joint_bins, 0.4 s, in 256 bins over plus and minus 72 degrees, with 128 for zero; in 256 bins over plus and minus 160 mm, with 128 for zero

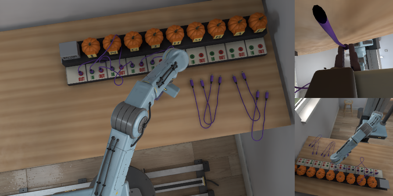R joints 25 68 -22 59 -24 128 -49, 518 -281 37, -52 49 -70, -68 -73 0, 11. Torso joints 531. Base. Camera 332 -216 1200, 15 -3 -99, -17 -99 0

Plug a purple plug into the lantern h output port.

126 111 126 138 146 96 131 0 128 128 128 128
